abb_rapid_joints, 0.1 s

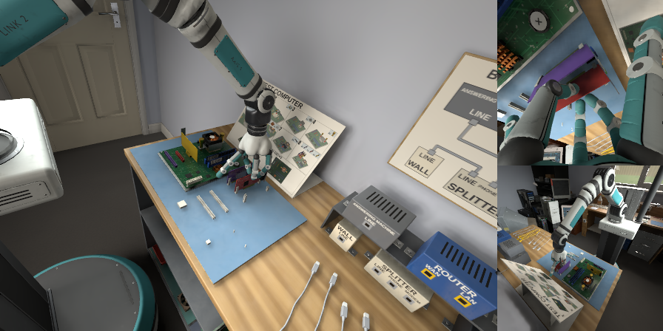R joints 11 47 87 -13 46 88, 655 -159 76, 0 -17 -99, -1 -99 17, 17, tips 0 -16 146, 111 -36 131, 9 13 147, -9 13 147, -113 -37 129. Torso joints 672. Base. Camera 206 -556 581, 57 54 -62, 77 -62 17
MoveAbsJ [11.2,46.5,86.6,-13.3,45.8,88.4], vmax, fine, tool0;
g_MoveTo 16.5;
Set_thumb [0.0,-16.1,146.5];
Set_index [111.1,-35.5,131.0];
Set_middle [9.5,13.3,146.9];
Set_ring [-9.3,13.4,146.7];
Set_little [-112.7,-36.7,129.0];
Set_torso [671.5];
Set_base [0.0,0.0,0.0];

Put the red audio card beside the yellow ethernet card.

MoveAbsJ [11.2,46.8,86.6,-13.4,45.5,88.5], vmax, fine, tool0;
g_MoveTo 16.2;
Set_thumb [0.0,-16.2,146.5];
Set_index [113.7,-36.5,128.2];
Set_middle [9.4,13.2,146.1];
Set_ring [-9.2,13.3,146.0];
Set_little [-112.7,-36.7,128.9];
Set_base [0.1,0.0,0.0];
